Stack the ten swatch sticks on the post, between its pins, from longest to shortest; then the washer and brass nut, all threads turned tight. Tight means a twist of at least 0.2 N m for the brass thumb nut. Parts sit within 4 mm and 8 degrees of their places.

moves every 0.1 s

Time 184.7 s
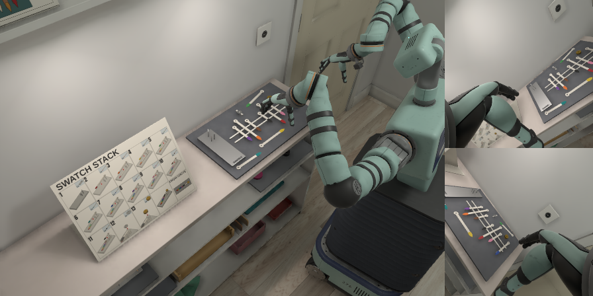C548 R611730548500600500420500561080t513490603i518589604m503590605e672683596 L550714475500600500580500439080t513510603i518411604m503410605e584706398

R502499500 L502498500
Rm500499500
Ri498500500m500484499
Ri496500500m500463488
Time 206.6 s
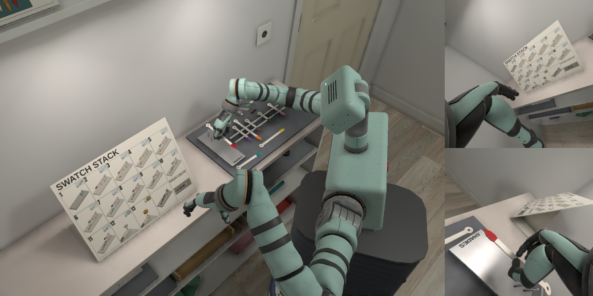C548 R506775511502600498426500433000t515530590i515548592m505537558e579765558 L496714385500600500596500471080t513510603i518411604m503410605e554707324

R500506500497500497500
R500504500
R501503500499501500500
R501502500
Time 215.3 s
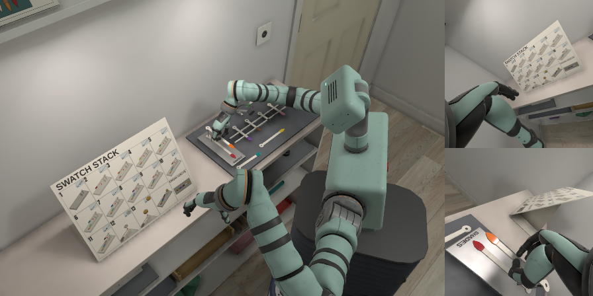C548 R505778511503600496423500436000t514530591i515549592m506536558e580765558 L496714385500600500596500471080t513510603i518411604m503410605e554707324

R502503500
R501504500
R501504501e499506496
hold
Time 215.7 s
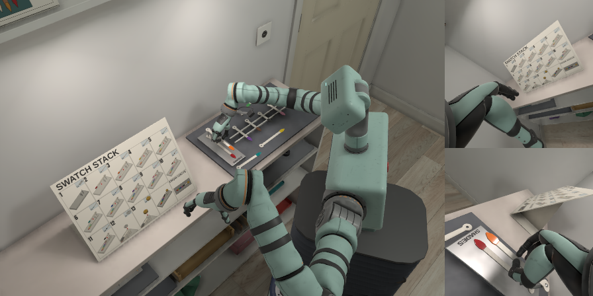C548 R505780511503600496423500436000t514530591i515549592m506536558e580767558 L496714385500600500596500471080t513510603i518411604m503410605e554707324

hold
hold
R501499500t501502499
hold
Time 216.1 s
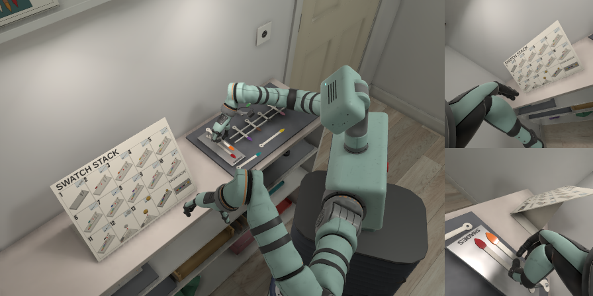C548 R505780511503600496423500436000t515530591i515549592m506536558e580767558 L496714385500600500596500471080t513510603i518411604m503410605e554707324

hold
hold
R501507500
R502515500500500499500
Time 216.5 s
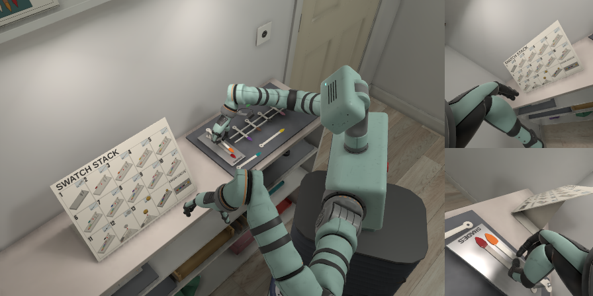C548 R505783511503600496423500436000t515530591i515548592m506536558e581768557 L496714385500600500596500471080t513510603i518411604m503410605e554707324

R502518500
R501516500
R501509500t500501500i500499500
Rt500499500i500501500
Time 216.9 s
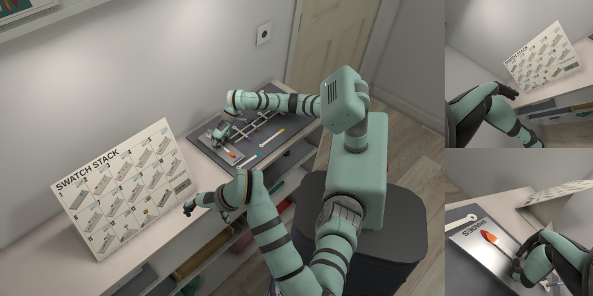C548 R505789511504600496423501436000t515530591i515548592m506536558e582772556 L496714385500600500596500471080t513510603i518411604m503410605e554707324

Rt500498500i500502500
Rt500497500i500503500
Ri500503500m500500502
Rm500500503
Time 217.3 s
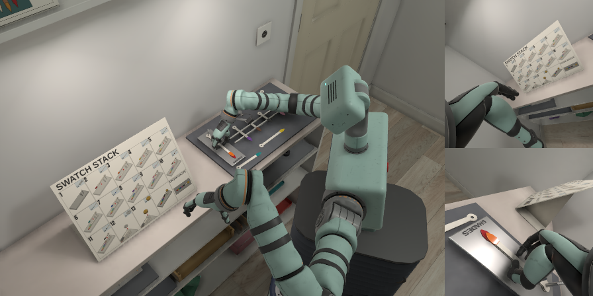C548 R505789511504600496423501436004t515527591i515551592m506536559e582772556 L496714385500600500596500471080t513510603i518411604m503410605e554707324

Rm500500504
hold
hold
R505485501502497502500
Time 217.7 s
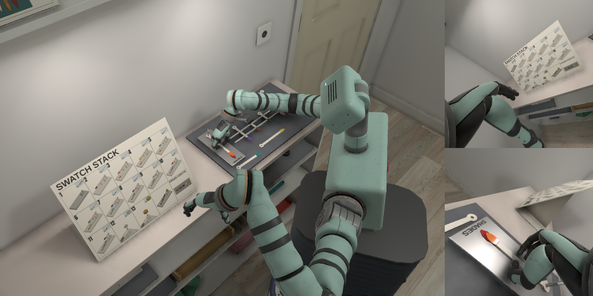C548 R506788511504600497423501436005t515527591i515552592m506536562e582772556 L496714385500600500596500471080t513510603i518411604m503410605e554707324

R511474503503493504500
R524481507503481504500e509493510
R537492511502469502500e518498512
R543497514500463501500e520496514
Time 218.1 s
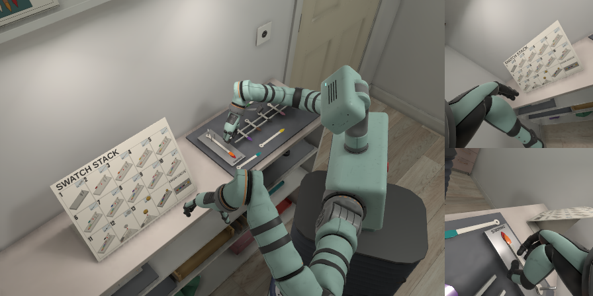C548 R517782515498600501449500414005t515527591i515552592m506536562e587769561 L496714385500600500596500471080t513510603i518411604m503410605e554707324

R544499515500462501500e520494514
R544499515500462501500e518491513
R544499514500462500500e516489512
R544499514500462500500
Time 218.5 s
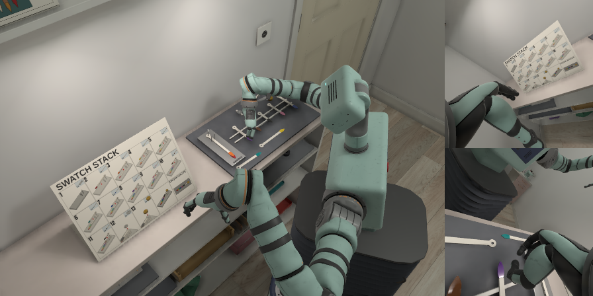C548 R536782521495600500504500400005t515527591i515552592m506536562e596765567 L496714385500600500596500471080t513510603i518411604m503410605e554707324

R544500514500462500500
R543502514500462500500
R541503514499464500500
R534505512499470499500e513479511
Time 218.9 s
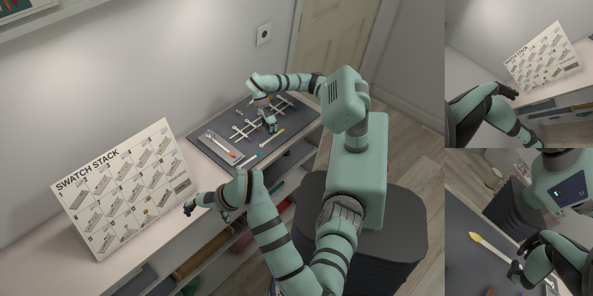C548 R554783526494600496555500417005t515527591i515552592m506536562e605758572 L496714385500600500596500471080t513510603i518411604m503410605e554707324

R526506508500478499500e509478509
R514503504500488499500e504486505
R505500501
hold
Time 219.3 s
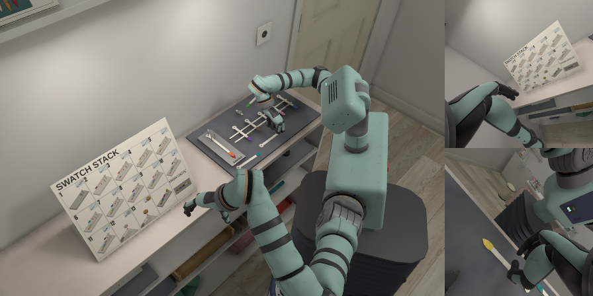C548 R559785528496600495567500426005t515527591i515552592m506536562e608752574 L496714385500600500596500471080t513510603i518411604m503410605e554706324

hold
hold
R501509500
R502519500
R502520500
